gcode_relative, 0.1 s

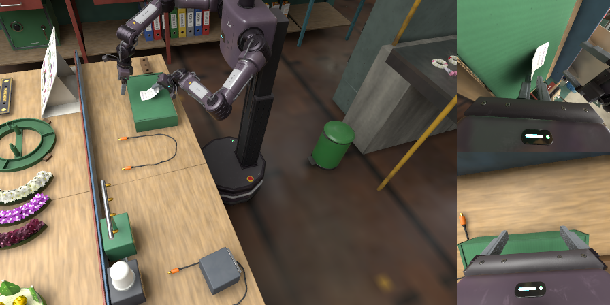R 659 -98 135, 26 0 -97, 1 -100 0, 110. L 490 -64 116, 63 -49 -60, 69 1 72, 12. Base. Camera 636 1279 1187, -27 -58 -76, -94 32 9

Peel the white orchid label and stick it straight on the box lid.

T1 G91 G1 X-6.1 Y2.1 Z-1.1 A0.1 B0.5 C0.0 S69.9
T2 G91 G1 X-0.5 Y0.6 Z-1.9
